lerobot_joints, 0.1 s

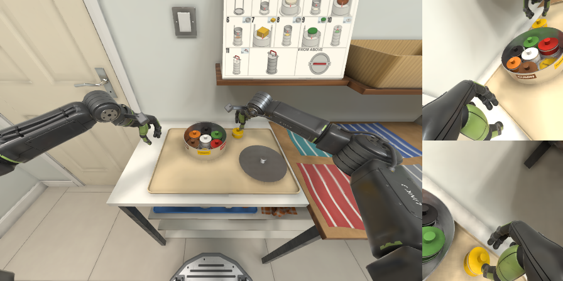R joints 81 30 -78 78 -131 63 -132, 665 -140 865, 12 1 -99, 99 8 12, 35, tips 15 22 124, 24 72 125, 6 72 126, -10 40 66, -21 39 60. L joints 86 59 -79 106 72 -65 30, 527 236 898, -1 1 -100, -94 34 1, 29, tips 15 -25 124, 24 -69 125, 7 -69 125, -10 -41 65, -21 -39 59. Torso joints 308. Base. Head 0 43. Camera 106 1 1282, 73 0 -68, 0 -100 0
{"right_j1.pos": 80.7, "right_j2.pos": 30.3, "right_j3.pos": -78.2, "right_j4.pos": 77.8, "right_j5.pos": -130.7, "right_j6.pos": 63.2, "right_j7.pos": -132.0, "right_grip.pos": 37, "right_thumb_x.pos": 14.6, "right_thumb_y.pos": 21.6, "right_thumb_z.pos": 124.2, "right_index_x.pos": 23.6, "right_index_y.pos": 72.1, "right_index_z.pos": 125.4, "right_middle_x.pos": 6.5, "right_middle_y.pos": 72.1, "right_middle_z.pos": 125.7, "right_ring_x.pos": -9.8, "right_ring_y.pos": 40.4, "right_ring_z.pos": 66.1, "right_little_x.pos": -21.3, "right_little_y.pos": 38.6, "right_little_z.pos": 60.0, "left_j1.pos": 85.7, "left_j2.pos": 59.1, "left_j3.pos": -79.0, "left_j4.pos": 106.1, "left_j5.pos": 72.2, "left_j6.pos": -65.4, "left_j7.pos": 29.7, "left_grip.pos": 30, "left_thumb_x.pos": 14.7, "left_thumb_y.pos": -24.6, "left_thumb_z.pos": 124.2, "left_index_x.pos": 23.9, "left_index_y.pos": -69.0, "left_index_z.pos": 125.2, "left_middle_x.pos": 6.6, "left_middle_y.pos": -68.6, "left_middle_z.pos": 125.1, "left_ring_x.pos": -9.5, "left_ring_y.pos": -40.6, "left_ring_z.pos": 65.4, "left_little_x.pos": -21.1, "left_little_y.pos": -38.6, "left_little_z.pos": 59.4, "t1.pos": 308.1, "forward.pos": 0.0, "left.pos": 0.0, "turn_left.pos": 0.0, "pan.pos": 0.0, "tilt.pos": 43.1}

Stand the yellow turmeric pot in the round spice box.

{"right_j1.pos": 80.2, "right_j2.pos": 30.1, "right_j3.pos": -78.4, "right_j4.pos": 78.0, "right_j5.pos": -131.3, "right_j6.pos": 62.9, "right_j7.pos": -131.3, "right_grip.pos": 37, "right_thumb_x.pos": 14.7, "right_thumb_y.pos": 21.4, "right_thumb_z.pos": 124.2, "right_index_x.pos": 24.0, "right_index_y.pos": 71.6, "right_index_z.pos": 125.3, "right_middle_x.pos": 6.5, "right_middle_y.pos": 72.2, "right_middle_z.pos": 125.6, "right_ring_x.pos": -9.9, "right_ring_y.pos": 40.2, "right_ring_z.pos": 65.5, "right_little_x.pos": -21.0, "right_little_y.pos": 38.6, "right_little_z.pos": 60.1, "left_j1.pos": 85.7, "left_j2.pos": 59.1, "left_j3.pos": -79.0, "left_j4.pos": 106.1, "left_j5.pos": 72.2, "left_j6.pos": -65.4, "left_j7.pos": 29.7, "left_grip.pos": 31, "left_thumb_x.pos": 15.0, "left_thumb_y.pos": -25.0, "left_thumb_z.pos": 124.2, "left_index_x.pos": 23.8, "left_index_y.pos": -68.5, "left_index_z.pos": 125.2, "left_middle_x.pos": 6.6, "left_middle_y.pos": -68.7, "left_middle_z.pos": 125.0, "left_ring_x.pos": -9.6, "left_ring_y.pos": -40.7, "left_ring_z.pos": 64.9, "left_little_x.pos": -20.9, "left_little_y.pos": -38.6, "left_little_z.pos": 59.4, "t1.pos": 308.1, "forward.pos": -0.1, "left.pos": -0.1, "turn_left.pos": 0.0, "pan.pos": 0.0, "tilt.pos": 43.1}
